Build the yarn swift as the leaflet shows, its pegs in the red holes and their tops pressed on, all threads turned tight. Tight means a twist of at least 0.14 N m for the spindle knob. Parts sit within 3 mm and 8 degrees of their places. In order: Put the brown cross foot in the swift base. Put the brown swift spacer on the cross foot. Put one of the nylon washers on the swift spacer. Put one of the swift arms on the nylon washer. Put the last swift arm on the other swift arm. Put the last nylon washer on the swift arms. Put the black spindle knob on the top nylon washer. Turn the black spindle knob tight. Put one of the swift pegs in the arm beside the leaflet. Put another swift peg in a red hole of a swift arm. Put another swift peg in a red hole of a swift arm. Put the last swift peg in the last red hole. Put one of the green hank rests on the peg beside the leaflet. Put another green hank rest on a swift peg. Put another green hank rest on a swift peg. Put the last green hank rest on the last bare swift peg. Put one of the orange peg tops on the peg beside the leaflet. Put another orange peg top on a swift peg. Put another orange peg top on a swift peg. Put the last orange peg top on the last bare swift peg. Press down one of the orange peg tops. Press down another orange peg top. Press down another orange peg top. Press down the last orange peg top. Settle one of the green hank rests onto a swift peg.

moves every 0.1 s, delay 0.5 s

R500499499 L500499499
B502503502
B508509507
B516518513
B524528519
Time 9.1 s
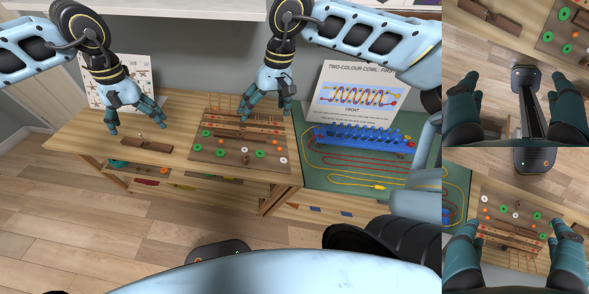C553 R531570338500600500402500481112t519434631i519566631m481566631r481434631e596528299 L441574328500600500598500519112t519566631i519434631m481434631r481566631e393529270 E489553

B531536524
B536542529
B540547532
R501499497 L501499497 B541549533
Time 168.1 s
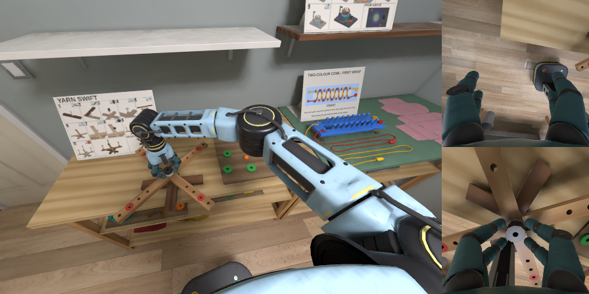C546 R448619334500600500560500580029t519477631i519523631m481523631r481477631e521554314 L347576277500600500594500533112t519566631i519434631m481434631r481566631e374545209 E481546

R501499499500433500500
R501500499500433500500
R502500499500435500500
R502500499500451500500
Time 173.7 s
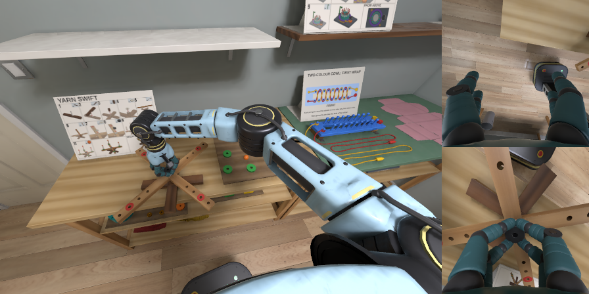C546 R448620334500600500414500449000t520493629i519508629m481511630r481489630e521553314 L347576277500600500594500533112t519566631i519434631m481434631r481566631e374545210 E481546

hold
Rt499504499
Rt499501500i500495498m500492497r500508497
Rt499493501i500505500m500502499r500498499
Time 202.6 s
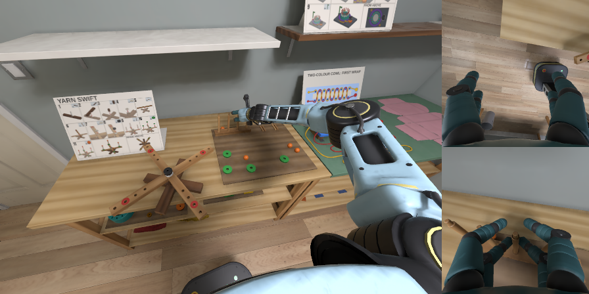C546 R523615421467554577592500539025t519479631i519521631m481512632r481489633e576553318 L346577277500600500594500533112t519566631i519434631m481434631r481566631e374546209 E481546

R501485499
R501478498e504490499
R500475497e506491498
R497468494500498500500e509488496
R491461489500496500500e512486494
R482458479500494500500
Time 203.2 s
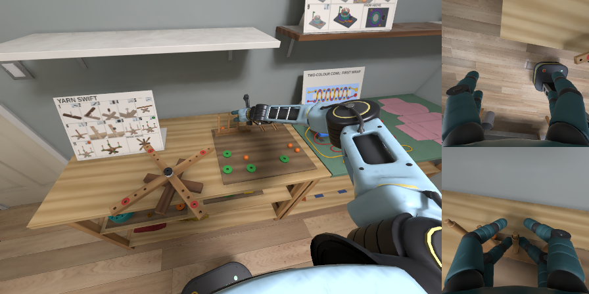C546 R523614422467554577592500539025t519479631i519521631m481512632r481489632e577552318 L346577277500600500594500533112t519566631i519434631m481434631r481566631e374545209 E481546

R473460468500492500500
R464467459500491500500
R458475452500490500500
R454483449500490501500
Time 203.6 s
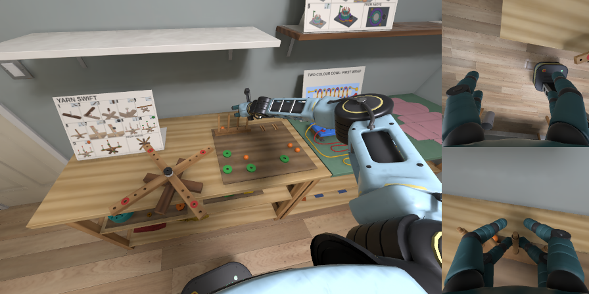C546 R523605421466554577592500540025t519479631i519521631m481512632r481489632e580547317 L346576277500600500594500533112t519566631i519434631m481434631r481566631e374545209 E481546

R453489448500490501500
R451493449500490500500
R449496451500490500500e489496505
R445496454500489500500
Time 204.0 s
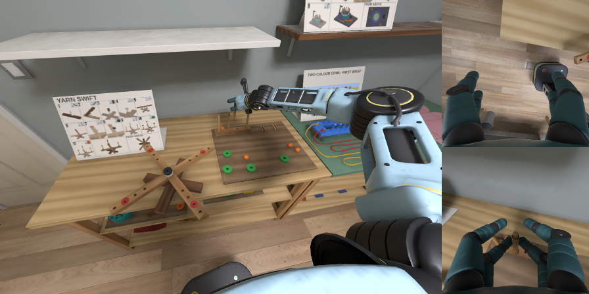C546 R511591408459554573587500549025t519479631i519521631m481512632r481489632e585543314 L346576277500600500594500533112t519566631i519434631m481434631r481566631e374545209 E481546

R443496458500489501500
R440496462500490501500
R439496466499490500500e462495513
R436496471499490500500e455495513
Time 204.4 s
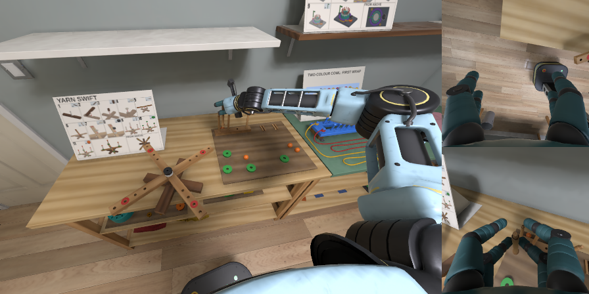C546 R495588392451554569581499558025t519479631i519521631m481512632r481489632e585542314 L346576277500600500594500533112t519566631i519434631m481434631r481566631e374545210 E481546

R435495476500490500500e451495511
R433496481500490501500e446498509
R433496485500490501500e445497505
R432496489500490501500
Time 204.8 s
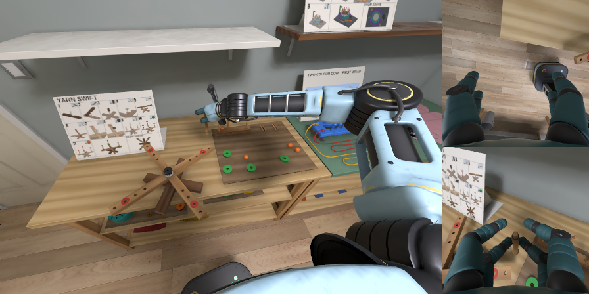C546 R477587380444554563575500566025t519479631i519521631m481512632r481489632e576541318 L346576277500600500594500533112t519566631i519434631m481434631r481566631e374545210 E481546

R432498490501490500500
R432501491501490500500
R434505492501491501500
R444511493500493501500
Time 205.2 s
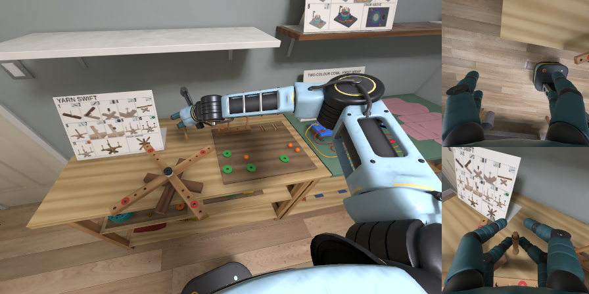C546 R452586372437554555566500575025t519479631i519521631m481512632r481489632e559539321 L346576277500600500594500533112t519566631i519434631m481434631r481566631e374545209 E481546

R456516495501495501500
R474519497501497501500
R488518499
R497513500
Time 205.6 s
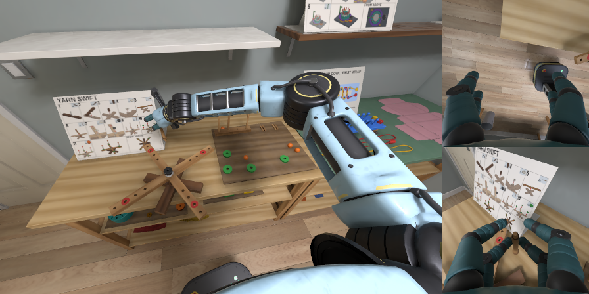C546 R431587369432555548558500582025t519479631i519521631m481512632r481489632e538541319 L347576277500600500594500533112t519566631i519434631m481434631r481566631e374545209 E481546

hold
R502502499
hold
hold
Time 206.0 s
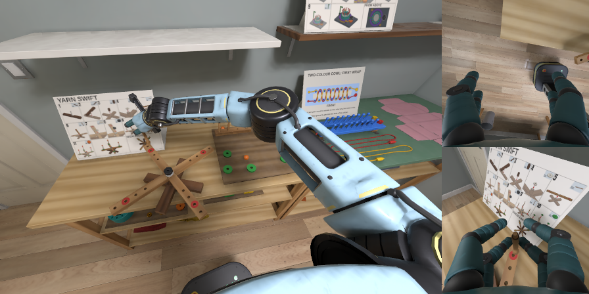C546 R417592368429555544553500585025t519479631i519521631m481512632r481489632e526547316 L347576277500600500594500533112t519566631i519434631m481434631r481566631e375545209 E481546

hold
hold
hold
R503499498
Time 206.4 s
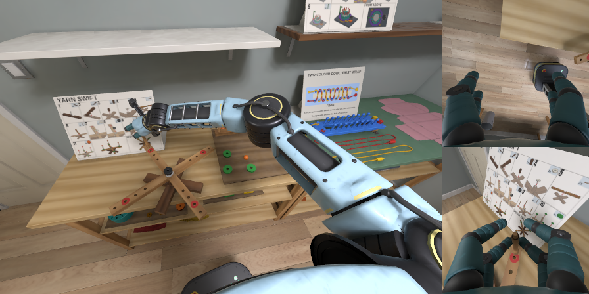C546 R416595368429554544553500585025t519479631i519521631m481512632r481489632e525548316 L347576277500600500594500533112t519566631i519434631m481434631r481566631e374545209 E481546

hold
hold
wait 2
R502499499
hold
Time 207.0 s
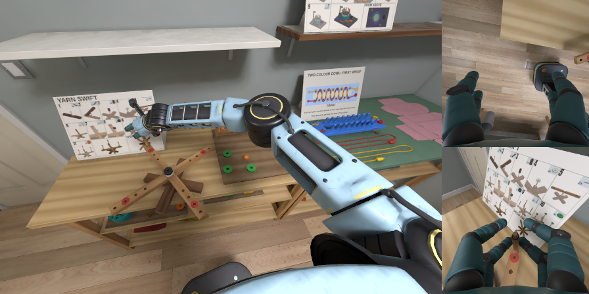C546 R416595368429554544553500585025t519479631i519521631m481512632r481489632e526548316 L347576277500600500594500533112t519566631i519434631m481434631r481566631e374545209 E481546

hold
R505499495
R508500491
R508502491
R505506494
R503509497
R502512498
R502513499
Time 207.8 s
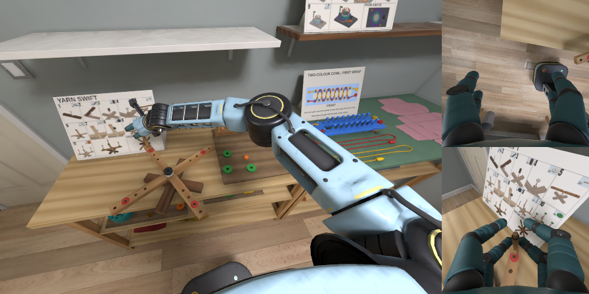C546 R417595367429554545553500585025t519479631i519521631m481512632r481489632e527548317 L347576277500600500594500533112t519566631i519434631m481434631r481566631e374545209 E481546

R502512499e496504498
R502509499
hold
hold
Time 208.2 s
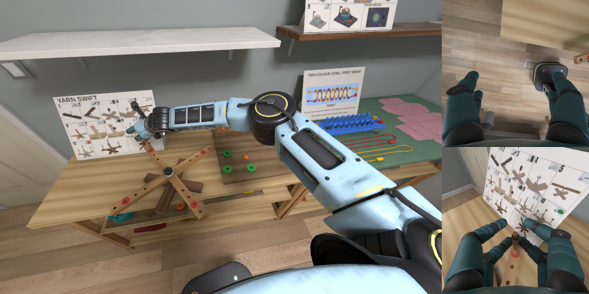C546 R418597365429554545553500585025t519479631i519521631m481512632r481489632e528549317 L347576277500600500594500533112t519566631i519434631m481434631r481566631e374545209 E481546

hold
hold
Rm500499499r500501499
Rm500501500r500501500
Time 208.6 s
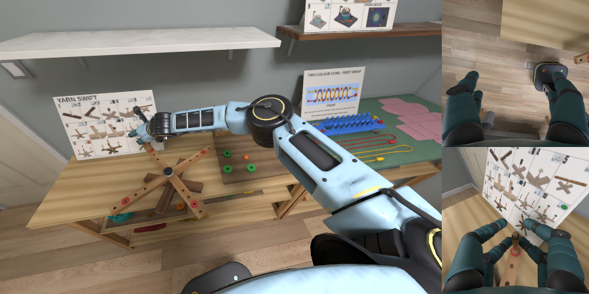C546 R418601365429554544553500585025t519479631i519521631m481512632r481489632e527550317 L347576277500600500594500533112t519566631i519434631m481434631r481566631e374545209 E481546

Rt500498500i500502500m500502500r500498500
Rt500496500i500504500m500503500r500497500
Rt500499500i500501500
Rt500501500i500499500m500503500r500497500
Rm500508499r500492499
Rm500506499r500493499
R505498496r500495499
